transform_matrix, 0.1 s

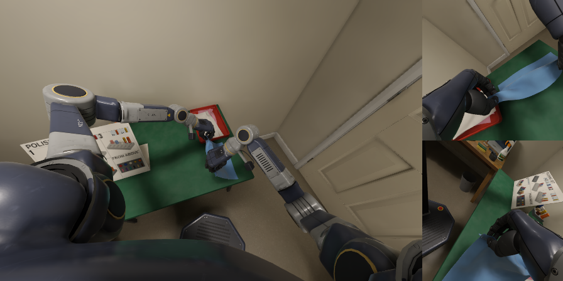R 353 45 151, 0 0 -100, -45 89 0, 0, tips 15 43 122, 21 57 124, 4 58 124, -12 54 121, -28 56 109. L 517 128 142, 0 0 -100, -53 85 1, 0, tips 17 -45 122, 21 -58 124, 4 -59 125, -12 -56 122, -28 -58 109. Base. Head 12 56. Camera 104 16 757, 54 12 -83, 21 -98 0
right matrix: -0.892 -0.453 -0.004 0.353 -0.453 0.892 -0.005 0.045 0.005 -0.003 -1.000 0.151; gripper: 0.000; thumb: 0.015 0.043 0.122; index: 0.021 0.057 0.124; middle: 0.004 0.058 0.124; ring: -0.012 0.054 0.121; little: -0.028 0.056 0.109
left matrix: -0.850 -0.527 -0.003 0.517 -0.527 0.850 0.004 0.128 0.000 0.005 -1.000 0.142; gripper: 0.000; thumb: 0.017 -0.045 0.122; index: 0.021 -0.058 0.124; middle: 0.004 -0.059 0.125; ring: -0.012 -0.056 0.122; little: -0.028 -0.058 0.109
base: 0.000 0.000 0.000
head: 0.210 0.977

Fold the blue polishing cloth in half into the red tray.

right matrix: -0.891 -0.453 -0.006 0.352 -0.453 0.891 -0.006 0.047 0.007 -0.003 -1.000 0.182; thumb: 0.017 0.056 0.116; index: 0.020 0.050 0.121; middle: 0.004 0.054 0.122; ring: -0.013 0.055 0.121
left matrix: -0.850 -0.527 -0.005 0.514 -0.527 0.850 0.003 0.132 0.003 0.006 -1.000 0.169; thumb: 0.018 -0.058 0.116; index: 0.020 -0.050 0.121; middle: 0.004 -0.054 0.123; ring: -0.012 -0.055 0.122
